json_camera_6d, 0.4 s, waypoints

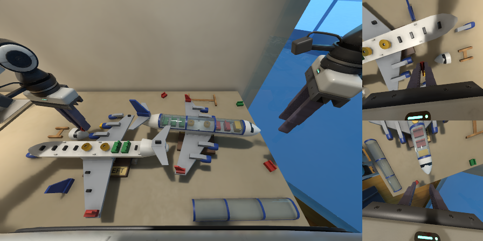R 312 5 361, 0 66 75, 49 -65 57, 45. L -380 22 470, 0 66 76, -99 -12 11, 13. Base. Head 0 49. Camera 475, 0 -66 -75
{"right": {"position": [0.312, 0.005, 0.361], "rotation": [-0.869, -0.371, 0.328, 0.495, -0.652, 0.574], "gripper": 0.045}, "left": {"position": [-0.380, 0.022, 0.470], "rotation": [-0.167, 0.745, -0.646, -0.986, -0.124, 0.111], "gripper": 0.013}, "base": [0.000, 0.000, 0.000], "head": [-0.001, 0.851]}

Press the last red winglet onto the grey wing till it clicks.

{"right": {"position": [0.312, 0.004, 0.362], "rotation": [-0.869, -0.371, 0.327, 0.495, -0.652, 0.574], "gripper": 0.045}, "left": {"position": [-0.317, -0.029, 0.459], "rotation": [-0.682, 0.547, -0.486, -0.731, -0.514, 0.448], "gripper": 0.000}, "base": [0.000, 0.000, 0.000], "head": [-0.002, 0.851]}
